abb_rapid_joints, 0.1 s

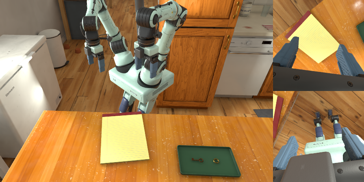R joints -44 20 4 90 -19 82 52, 293 51 223, 0 0 -100, 0 -100 0, 94. L joints 12 -14 2 87 -19 97 -16, 236 362 311, 0 0 -100, 1 100 0, 79. Torso joints 327. Camera 758 881 773, -53 -59 -61, -74 67 0
T_ROB_R: MoveAbsJ [-44.2,20.4,3.9,90.1,-18.9,81.8,51.8], vmax, fine, tool0;
T_ROB_R: g_MoveTo 94.0;
T_ROB_L: MoveAbsJ [12.2,-13.5,1.8,87.4,-18.5,96.6,-15.6], vmax, fine, tool0;
T_ROB_L: g_MoveTo 78.6;
Set_torso [326.8];

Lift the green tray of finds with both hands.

T_ROB_R: MoveAbsJ [-44.2,20.5,3.9,89.9,-18.9,81.9,51.8], vmax, fine, tool0;
T_ROB_L: MoveAbsJ [13.4,-12.8,-2.9,90.7,-20.3,92.2,-24.7], vmax, fine, tool0;
T_ROB_L: g_MoveTo 70.6;
